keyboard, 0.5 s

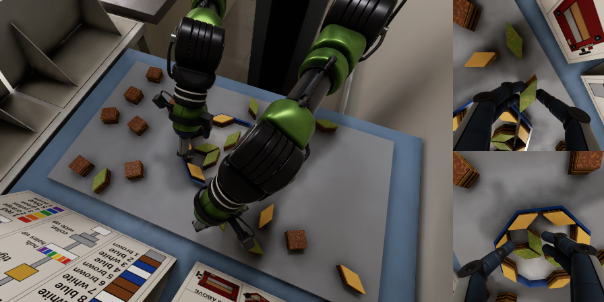R -72 505 272, 0 100 0, 39 0 92, 42, tips 0 -30 145, 12 29 147, -12 29 146. L -11 508 96, 0 100 0, -87 0 -49, 19, tips 0 19 145, 12 -14 147, -12 -20 146. Base. Camera 587, 0 90 44, 100 0 0

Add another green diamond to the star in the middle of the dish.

R> a58 r1 s18 e19 x1 L> r6 w58 e4 x15
